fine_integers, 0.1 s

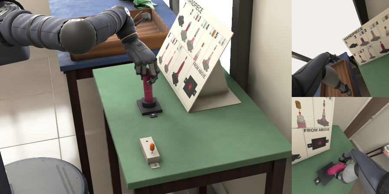R 452 -378 113, 1 2 -100, 32 -95 -1, 22, tips 14 28 124, 24 65 125, 6 65 125, -10 43 56, -22 42 51. L 508 -24 334, 0 0 -100, -100 0 0, 96, tips 15 12 123, 21 -106 124, 4 -106 125, -13 -107 122, -28 -104 102. Base. Camera -37 -1609 822, 31 80 -51, 92 -39 -6
45163,-37800,11312,-30846,-5061,-173,2212,1431,2780,12420,2374,6526,12550,579,6459,12492,-1003,4286,5567,-2189,4157,5054,50801,-2351,33422,-22214,22202,11,9600,1508,1199,12309,2108,-10568,12423,399,-10622,12529,-1253,-10687,12155,-2814,-10439,10221,0,0,0

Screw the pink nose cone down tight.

45189,-37844,11316,-31328,1695,25,763,1744,4547,11912,2208,5525,12269,584,5836,12278,-1035,4226,5588,-2109,4076,5101,50795,-2336,33382,-22219,22207,6,9600,1508,1198,12309,2108,-10568,12423,399,-10622,12529,-1253,-10688,12155,-2814,-10439,10221,4,1,3
